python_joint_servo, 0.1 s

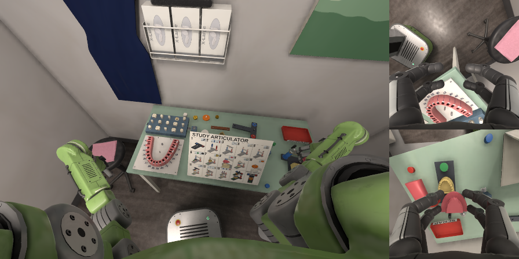R joints 61 8 52 41 44 -125 -80, 316 -624 977, 1 0 -100, 45 89 0, 34, tips 18 -26 145, 18 24 145, -18 34 147, -18 -35 147. L joints 36 -21 62 57 138 122 -41, 388 427 927, 1 0 -100, 80 60 0, 37, tips 18 26 130, 18 -26 131, -18 -26 130, -18 26 130. Torso joints 842. Base. Head -7 56. Camera 94 -4 1678, 56 -7 -82, -12 -99 0
right.servo_j([1.064, 0.134, 0.899, 0.715, 0.766, -2.175, -1.404])
right.gripper.move(0.034)
right.move_thumb(0.018, -0.026, 0.145)
right.move_index(0.018, 0.024, 0.145)
right.move_middle(-0.018, 0.034, 0.147)
right.move_ring(-0.018, -0.035, 0.147)
left.servo_j([0.630, -0.368, 1.087, 1.000, 2.409, 2.127, -0.714])
left.gripper.move(0.037)
left.move_thumb(0.018, 0.026, 0.130)
left.move_index(0.018, -0.026, 0.131)
left.move_middle(-0.018, -0.026, 0.130)
left.move_ring(-0.018, 0.026, 0.130)
torso.move(0.842)
base.move(0.000, 0.000, 0.000)
head.move(-0.120, 0.972)

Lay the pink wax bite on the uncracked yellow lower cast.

right.servo_j([1.062, 0.145, 0.891, 0.708, 0.763, -2.171, -1.405])
right.gripper.move(0.033)
right.move_index(0.018, 0.023, 0.145)
right.move_middle(-0.018, 0.023, 0.145)
right.move_ring(-0.018, -0.024, 0.145)
left.servo_j([0.624, -0.364, 1.086, 0.996, 2.405, 2.127, -0.709])
left.gripper.move(0.036)
left.move_thumb(0.018, 0.026, 0.129)
left.move_index(0.018, -0.026, 0.130)
left.move_middle(-0.018, -0.025, 0.130)
base.move(-0.001, 0.000, 0.002)
